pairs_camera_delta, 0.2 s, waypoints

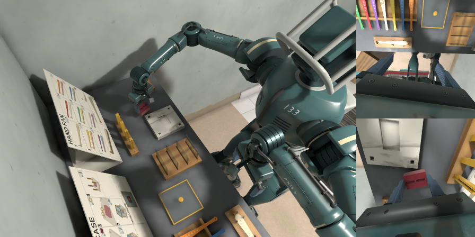R -170 -57 1172, -6 57 82, -66 60 -46, 56. L 203 173 748, -4 59 81, -32 -77 55, 110. Base. Camera 1768, 4 -59 -81

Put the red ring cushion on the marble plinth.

R: position x=+20 y=+6 z=-6 rotation rx=+1.4 ry=-9.6 rz=-13.1 grip=-6 | L: position x=+0 y=+0 z=+0 | base forward=+0 left=+0 turn_left=+0.0
